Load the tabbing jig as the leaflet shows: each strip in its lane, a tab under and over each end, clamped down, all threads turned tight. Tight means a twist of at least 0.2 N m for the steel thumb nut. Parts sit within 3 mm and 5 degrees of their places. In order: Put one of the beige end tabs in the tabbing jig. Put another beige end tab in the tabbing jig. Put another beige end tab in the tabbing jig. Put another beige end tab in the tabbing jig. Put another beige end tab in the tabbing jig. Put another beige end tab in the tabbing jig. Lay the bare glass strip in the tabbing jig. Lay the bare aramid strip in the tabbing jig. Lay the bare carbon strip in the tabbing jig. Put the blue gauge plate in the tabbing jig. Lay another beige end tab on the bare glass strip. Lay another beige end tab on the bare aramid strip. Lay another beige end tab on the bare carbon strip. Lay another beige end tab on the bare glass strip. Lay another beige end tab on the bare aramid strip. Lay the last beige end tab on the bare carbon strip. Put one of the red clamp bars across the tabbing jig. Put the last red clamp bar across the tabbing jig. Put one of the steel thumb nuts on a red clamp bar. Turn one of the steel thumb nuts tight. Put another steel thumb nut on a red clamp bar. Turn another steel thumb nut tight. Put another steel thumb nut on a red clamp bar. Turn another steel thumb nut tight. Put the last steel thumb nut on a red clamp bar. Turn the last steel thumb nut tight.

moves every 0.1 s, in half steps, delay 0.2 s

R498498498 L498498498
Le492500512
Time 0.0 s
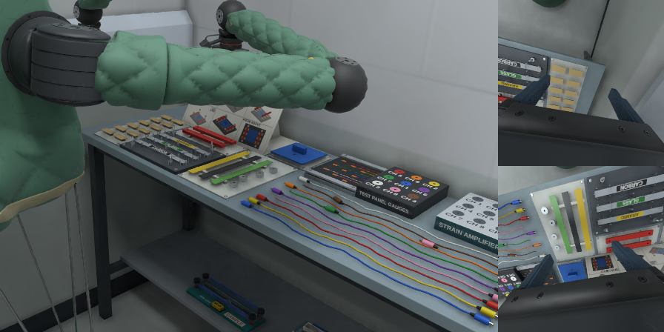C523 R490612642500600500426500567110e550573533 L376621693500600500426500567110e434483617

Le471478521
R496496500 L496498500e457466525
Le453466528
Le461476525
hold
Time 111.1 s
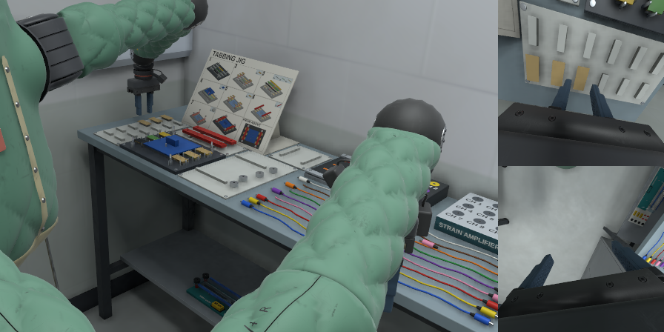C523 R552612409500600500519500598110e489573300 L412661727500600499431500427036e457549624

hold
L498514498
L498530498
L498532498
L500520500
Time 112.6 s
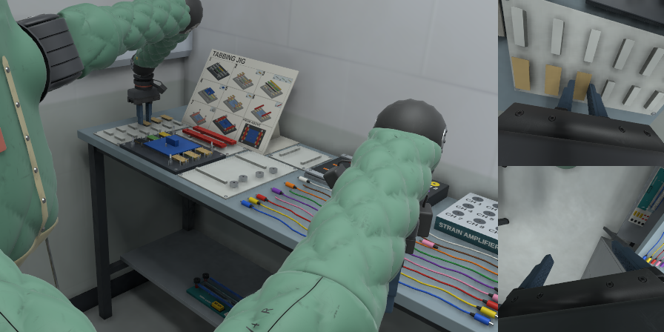C523 R553612409500600500519500598110e489573300 L412668727500600500431500427024e454552626

L502438490500500500493
L513430460500500500504
L524436427e579448455
L531456407e578446451
L535478395
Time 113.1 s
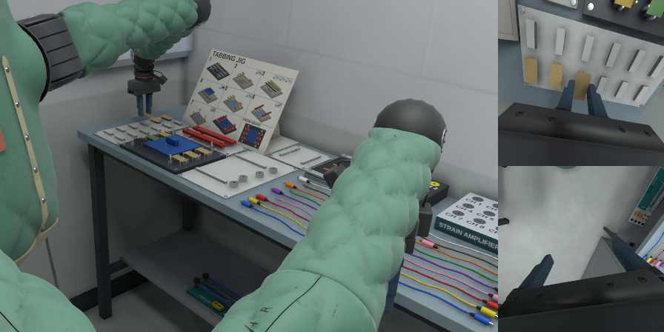C523 R552612409500600500519500598110e489573300 L414657722500600500431500427024e467543619

L534492391
L536502391
L533514401e554468452
L529524411
L518534439
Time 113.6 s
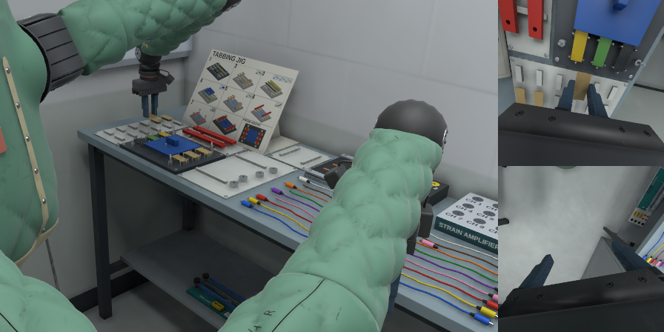C523 R553612409500600500519500598110e489573300 L424653694500600500431500427024e485531605

L505536474
L500524494
hold
hold
hold
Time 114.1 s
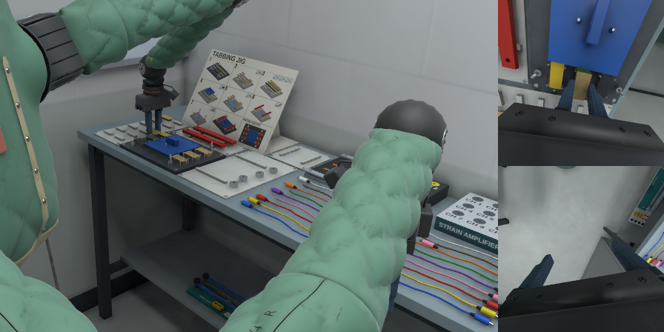C523 R552612409500600500519500598110e489573300 L428661684500600500431500427024e487531603

hold
hold
L496508498
L496518498
L496518500
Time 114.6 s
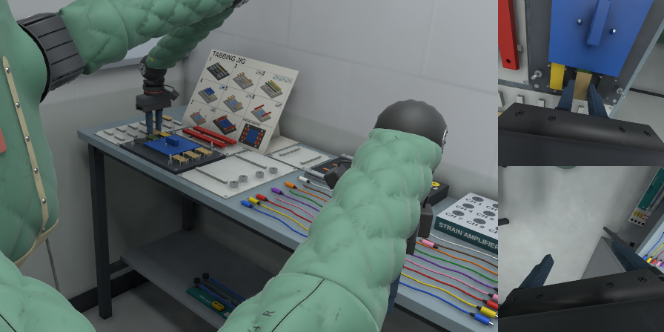C523 R553612409500600500519500598110e489573300 L428661683500600500431500427024e487531603

L498512500
L496506498
L496502498
L496500500
L496498500500500500510
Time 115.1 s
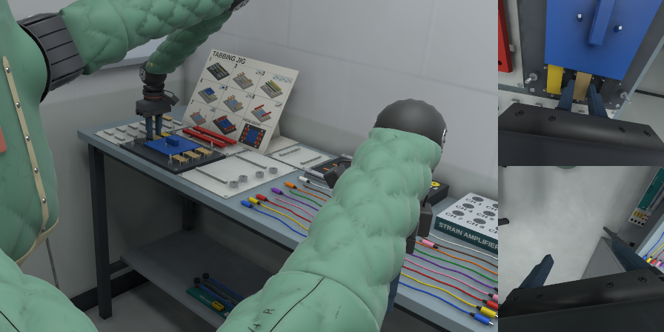C523 R553612409500600500519500598110e489573300 L428666684500600500431500427024e486533605

L496498498500500500507
hold
hold
L498492500
L498468498
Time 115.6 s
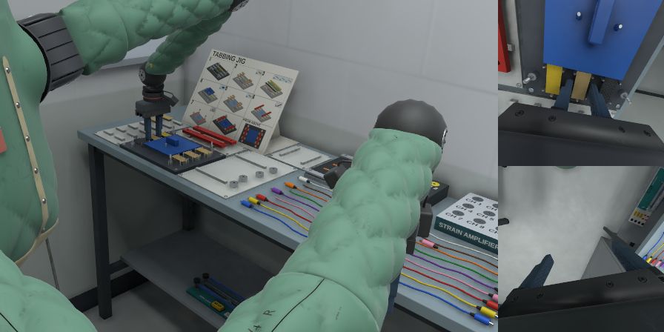C523 R553612409500600500519500598110e489573300 L427666684500600500431500427031e486533605

L498444504500500500505e513480484
L495436530
L490444562
L485466589
L483486601
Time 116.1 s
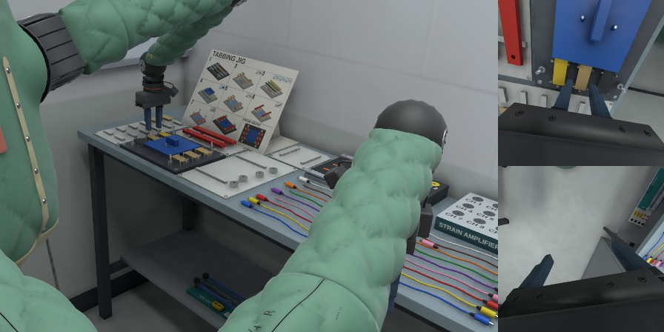C523 R553612409500600500519500598110e489573300 L427655689500600500431500427036e486531604

L483496605e446542548
L485496603502500498500
L485498603
L485502599
L485514593
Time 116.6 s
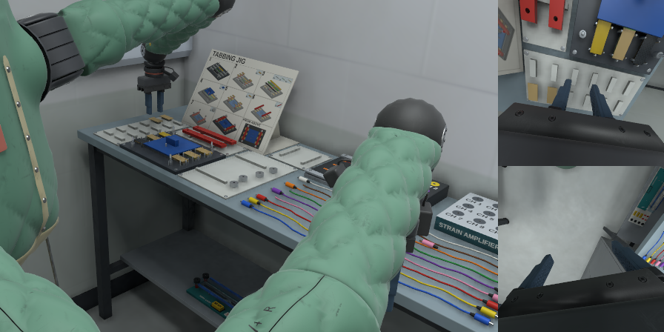C523 R552612409500600500519500598110e489573300 L423653716500600499431499427036e470542617

L487526580
L492534550
L497532518
L500518502
hold
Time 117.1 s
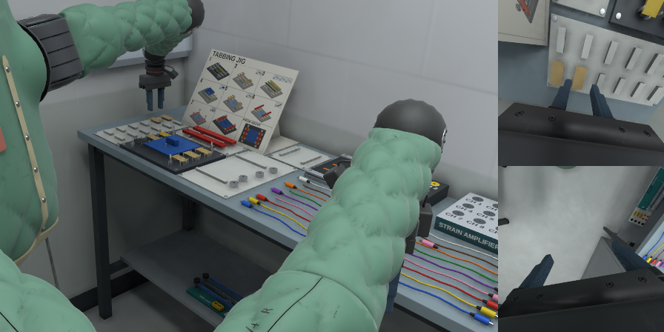C523 R552611409500600500519500598110e489573300 L421660736500600499431499427036e454554626

hold
hold
L498516498
L498530498
L498528498
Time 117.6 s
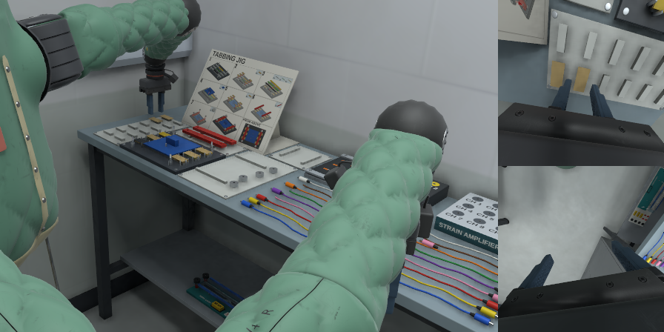C523 R553612409500600500519500598110e489573300 L421662736500600500431500427036e452554627

L496520496
L496510496
hold
L500496496
L498496496500500500483
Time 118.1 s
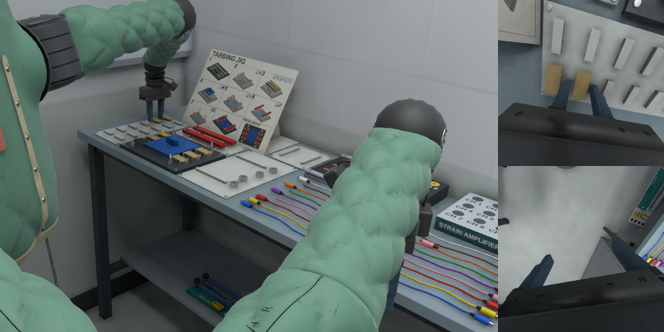C523 R553612409500600500519500598110e489573300 L421668737500600500431500427036e450556628

hold
hold
hold
hold
hold
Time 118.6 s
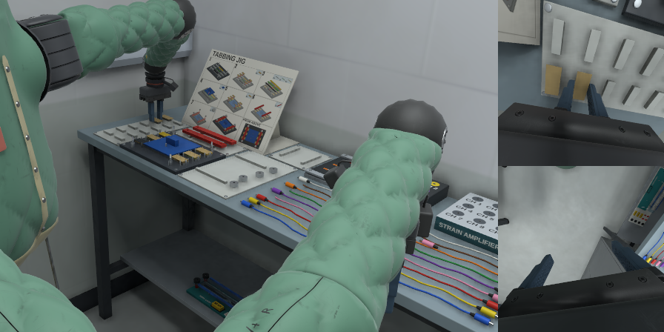C523 R553612409500600500519500598110e489573300 L421668736500600500431500427024e450556628

L498492498500500500493
L498470498500500500504
L500448492e520484493
L509434470e547468482
L514434447e571460468
L524448425e583454457
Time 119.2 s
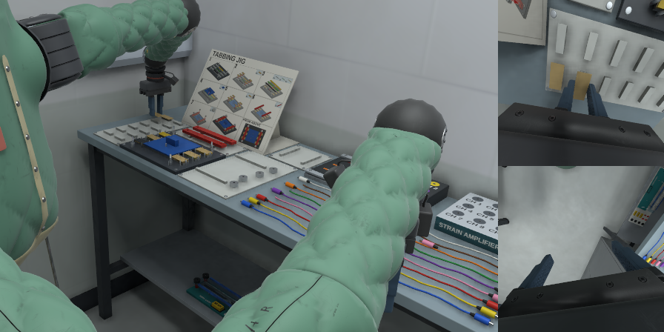C523 R552612409500600500519500598110e489573300 L422660734500600500431500427024e456551625

L527470411
L529488407
L529496409
L529502407e561466454
L529506409e555466454
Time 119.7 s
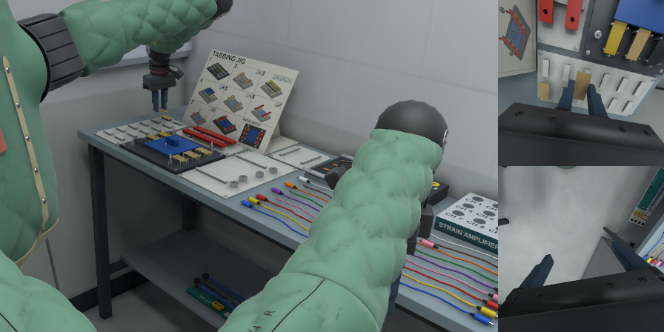C523 R553612409500600500519500598110e489573300 L430652712500600500431501427024e478538612

L525516415
L522526431
L511532460
L504532486
L498520496
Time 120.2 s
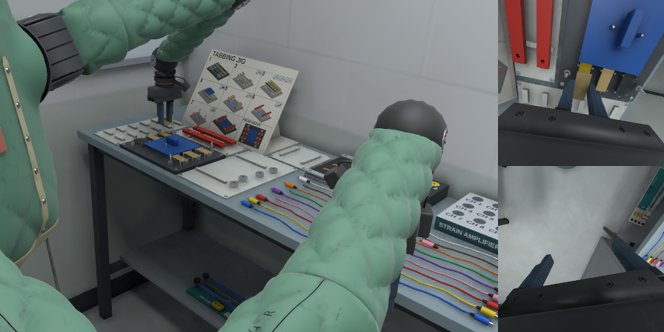C523 R553612409500600500519500598110e489573300 L436658693500600500431500427024e488532603

hold
hold
hold
hold
L498508498
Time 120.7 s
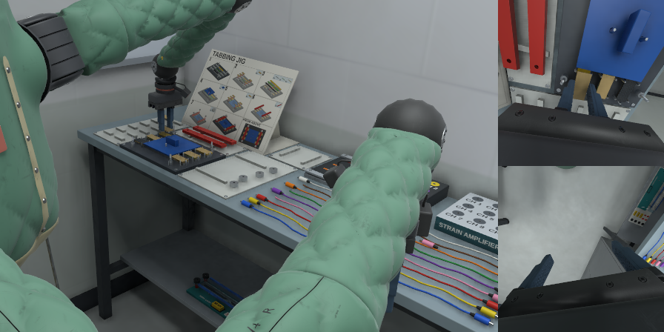C523 R552612409500600500519500598110e489573300 L436661693500600500431500427024e488533604

L498518500
L496518500
L496512500
L496506498
L496502498
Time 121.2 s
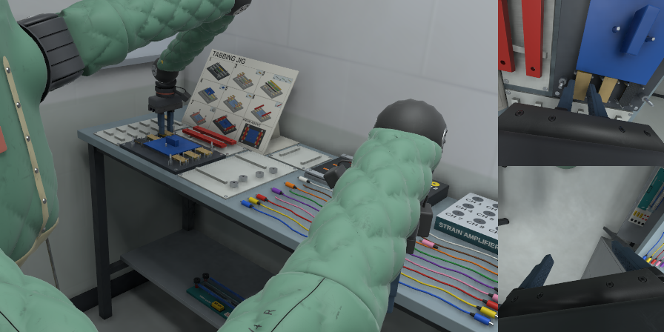C523 R553612409500600500519500598110e489573300 L436665693500600500431500427024e486535605

hold
L498498500500500500510
L498498500500500500507
hold
hold
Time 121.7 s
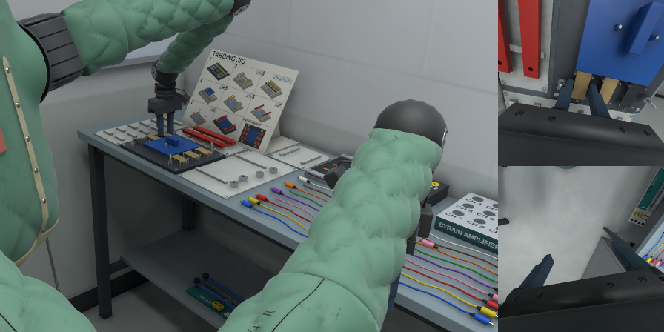C523 R553612409500600500519500598110e489573300 L436666693500600500431500427034e486536606

L498492498
L498468498e508490492
L496442502500500500505e512478486
L493436530
L490444564
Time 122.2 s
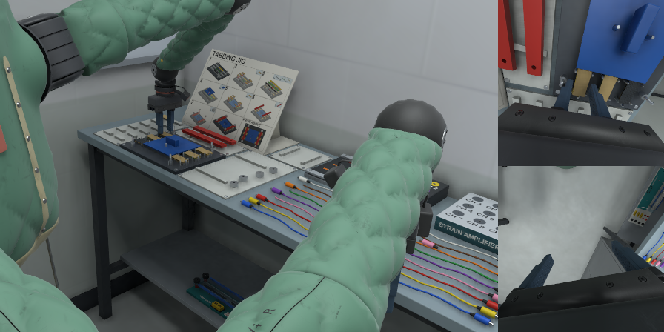C523 R553612409500600500519500598110e489573300 L436660693500600500431500427031e487533604

L487466588
L483488599
L483496605e436548552
L485496605e428550552
L485496603e418552553
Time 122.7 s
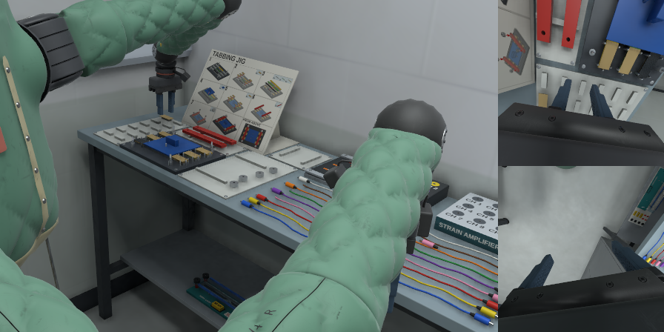C523 R553612409500600500519500598110e489573300 L433653717500600499431499427036e476541614

L485500599
L487514592
L489528578
L490532550
L495530520
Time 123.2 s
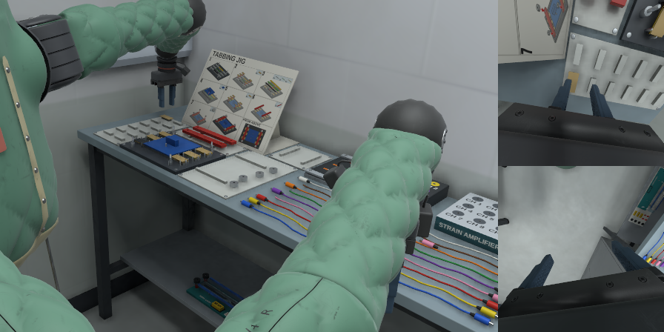C523 R552612409500600500519500598110e489573300 L430657743499600499431498427036e451556627

L500516500
hold
hold
hold
L496514496
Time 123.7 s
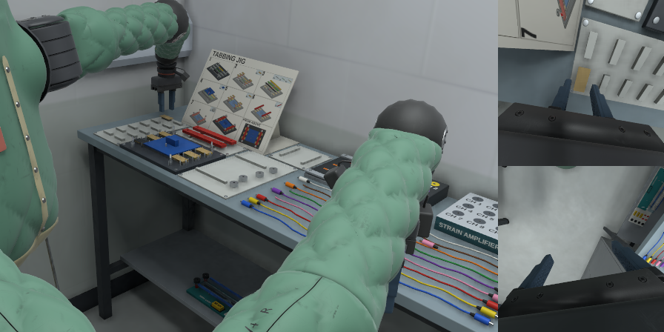C523 R553612409500600500519500598110e489573300 L430661746500600500431500427036e445559629

L496530496
L496528494
L500518494
L500508494
hold
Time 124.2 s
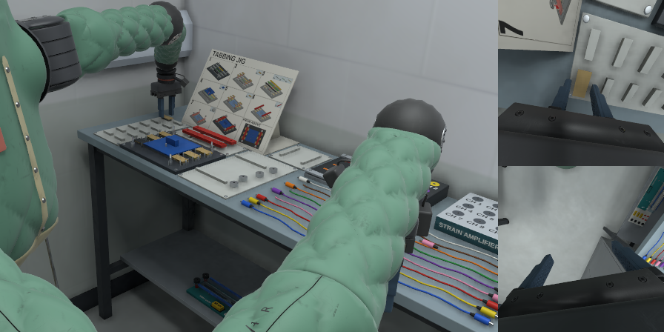C523 R552612409500600500519500598110e489573300 L430668746500600500431500427036e440562631

hold
L498494492500502500483
hold
hold
hold
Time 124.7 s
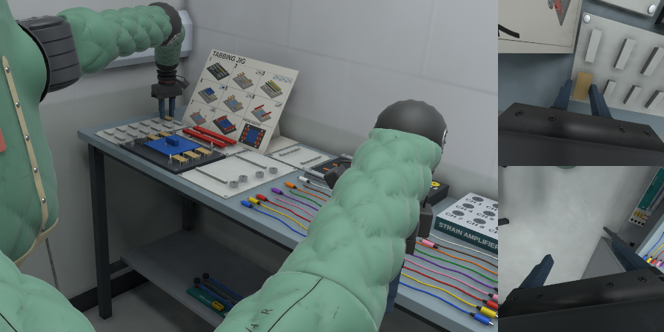C523 R553612409500600500519500598110e489573300 L430668746500600500431500428024e440562631

L496492492
L496470492500500498493
L498446488500500498504
L495434464
L492434436e591448467
L487450416
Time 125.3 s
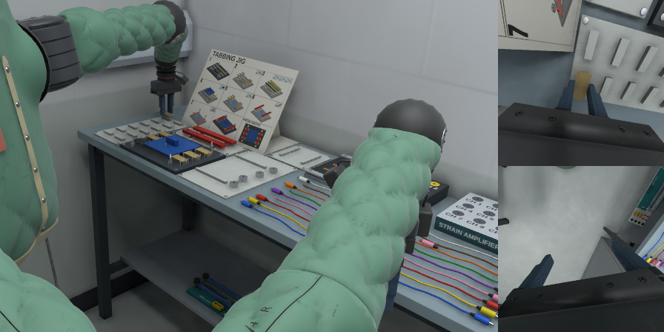C523 R552612409500600500519500598110e489573300 L430661745501600500431500428024e450557627

L483470403
L481488399
L481496397e565458458
L481500397e557462460
L483500399e551468462
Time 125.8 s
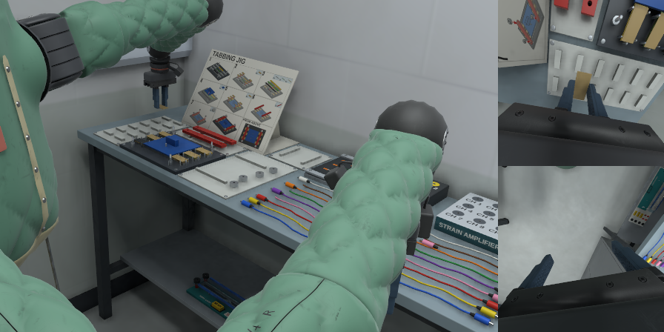C523 R553612409500600500519500598110e489573300 L426652721501600501431501428024e473542616

L482500395e549466460
L482500395e545468460
L482500395e541470463
L483506397e535474467
L485518406e525482475
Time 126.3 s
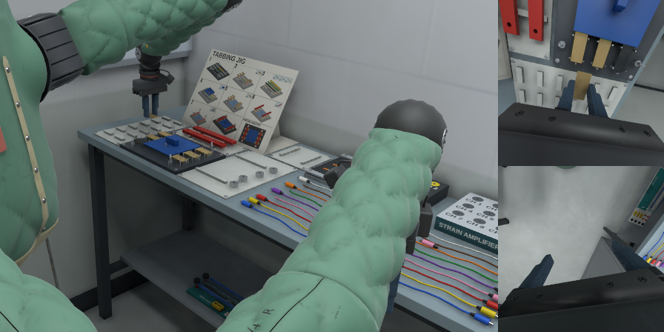C523 R553612409500600500519500598110e489573300 L422652694501600501431501428024e485531605

L487530422e517492483
L490536452e506504496
L495534480e498510504
L496520496500498500500
hold
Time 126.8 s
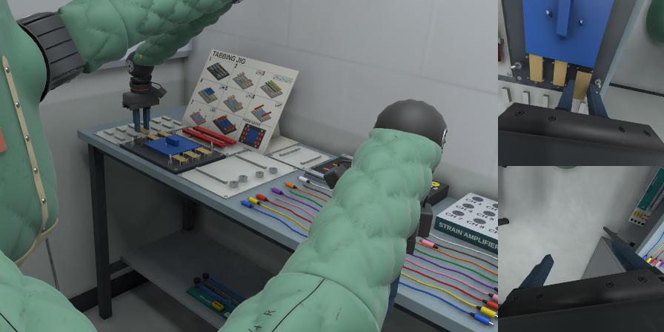C523 R553612409500600500519500598110e489573300 L419659675500600500431500428024e487528603

L498496498500500500500
hold
L498498498
L498508498
L498516500
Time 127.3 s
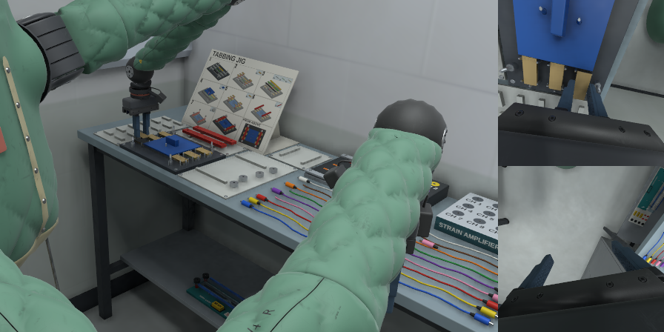C523 R553612409500600500519500598110e489573300 L419661674500600500431500427024e487529603

L498516500
L498512498
L496508498
L496504500
L496500500
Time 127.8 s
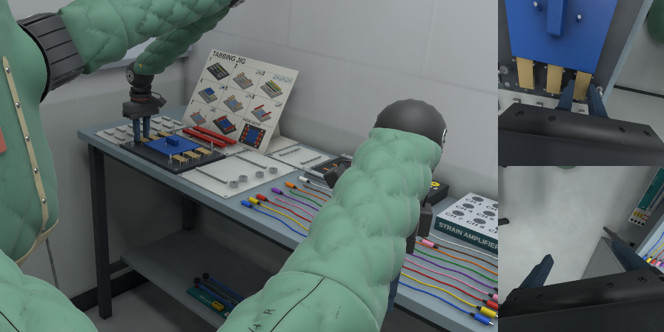C523 R553612409500600500519500598110e489573300 L419665674500600500431500427024e485531605

L496498500500500500510
L496498498500500500507
hold
L498498498
hold
